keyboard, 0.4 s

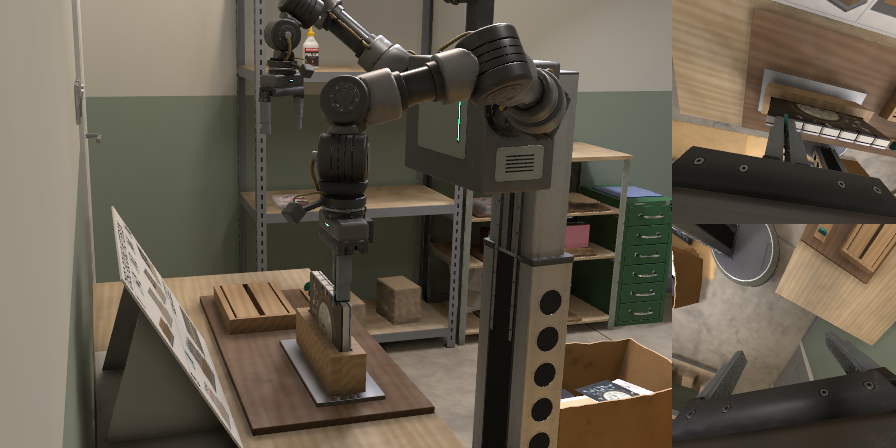R -122 242 1920, 0 100 0, -54 0 -84, 110. L 15 405 1213, 0 100 0, -28 0 96, 4. Base. Camera 578, 0 24 97, 100 -1 0

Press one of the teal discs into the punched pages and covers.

L> a1 s1 z15
